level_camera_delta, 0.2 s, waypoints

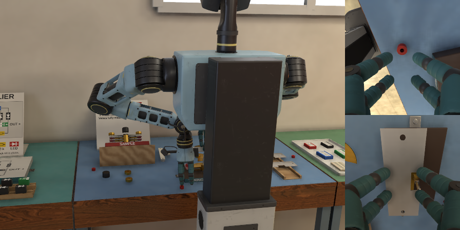R 155 548 1535, 0 100 0, 20 0 -98, 34, tips 19 -24 131, 19 27 131, -19 26 131, -19 -24 131. L 66 626 1373, 8 100 0, 7 0 100, 25, tips 18 21 131, 19 -21 131, -19 -20 131, -19 21 131. Base. Camera 666, 0 26 96, 100 -2 0

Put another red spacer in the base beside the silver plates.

R483502498500500500485t500514495i500475491m500475491r500522492 L499514500500500500499i500500501m500500500r500499500 B500500500
